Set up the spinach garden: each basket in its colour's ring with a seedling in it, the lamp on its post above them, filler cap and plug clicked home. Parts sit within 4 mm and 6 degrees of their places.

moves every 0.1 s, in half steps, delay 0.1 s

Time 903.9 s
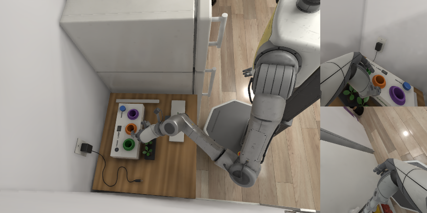C566 R600812435405529486516581556104t509490633i525612635m507613635r489613631e695712448 L443752326448568551568498573031t513482634i516417635m507453580r489456572e561730274

L564524418503482503500
L562530416503482503500e601494505
L558534421504482504500e593496514
L548540430503482506500e576504526
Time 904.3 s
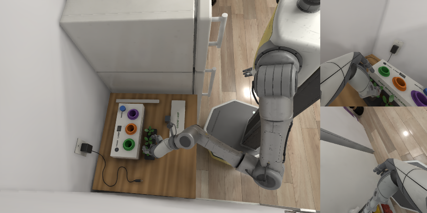C566 R600812435405529486516581556104t509490633i525612635m507613635r489613631e695712448 L456756308440566546559497581031t513482634i516417635m507453580r489456572e582729273

L534542442502482504500
L512538465501486501500
L495532487501490501500
L489520501
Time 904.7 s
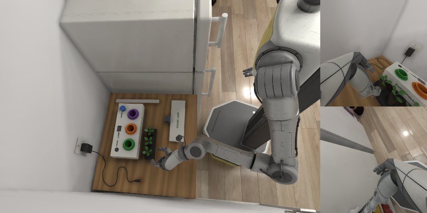C566 R600812435405529486516581556104t509490633i525612635m507613635r489613631e695712448 L463764295434563540549497587031t513482634i516417635m507453580r489456572e594730278

hold
L497502503
hold
hold
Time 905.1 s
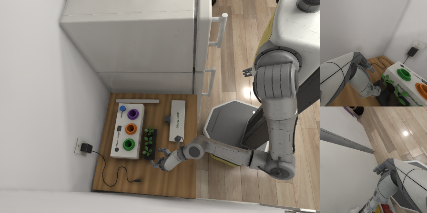C566 R600812435405529486516581556104t509490633i525612635m507613635r489613631e695712448 L462767295432563538547497588031t513482634i516417635m507453580r489456572e594733282

hold
hold
L499500501
L496500502
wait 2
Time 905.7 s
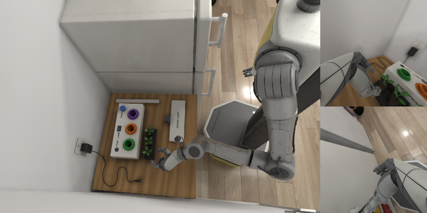C566 R600812435405529486516581556104t509490633i525612635m507613635r489613631e695712448 L462767295432563538547497588031t513482634i516417635m507453580r489456572e593733282

hold
L485514511501500501500
L471528520502500504500
L462536525502500504500e469528537
